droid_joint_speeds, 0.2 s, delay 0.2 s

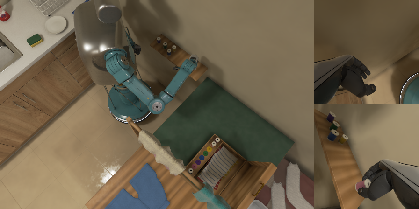R joints 37 42 -28 108 62 -70 -25, 505 -207 966, 19 -2 -98, 53 84 9, 20, tips 15 28 124, 21 63 125, 4 62 125. L joints 2 34 -66 65 -11 -39 118, 163 293 513, -26 -21 -94, -72 -60 34, 30, tips 15 -24 124, 21 -69 125, 4 -69 125. Torso joints 346. Base. Camera 161 -876 2226, 4 35 -94, 97 -25 -6

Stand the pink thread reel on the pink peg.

[-0.11, 0.06, 0.11, 0.10, -0.50, -0.08, 0.68, 0.95, 0.000, 0.000, 0.000, 0.000, 0.000, 0.000, 0.000, 0.000, 0.000, 0.00, 0.00, 0.00, 0.00, 0.00, 0.00, 0.00, 0.69, 0.000, 0.000, 0.000, 0.000, 0.000, 0.000, 0.000, 0.000, 0.000, 0.000, 0.000, 0.000, 0.00]
